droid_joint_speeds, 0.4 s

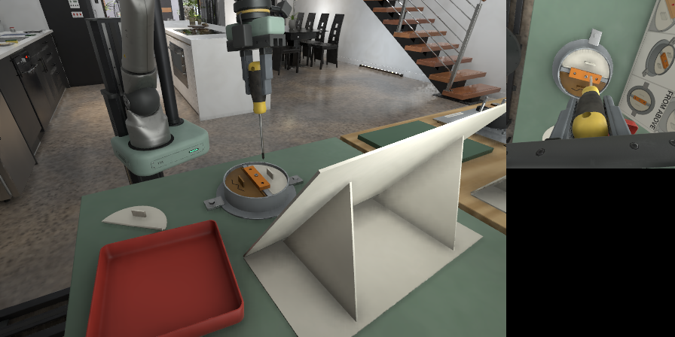R joints 0 17 8 80 -8 74 93, 582 41 240, 17 -6 -98, 98 11 17, 33. Torso joints 417. Base. Camera 981 -338 388, -63 57 -52, 68 74 -1

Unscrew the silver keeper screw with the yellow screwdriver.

[-0.04, 0.36, -0.25, -0.47, 0.25, 0.47, 1.26, 0.79, 0.000, 0.000, 0.000, 0.000]
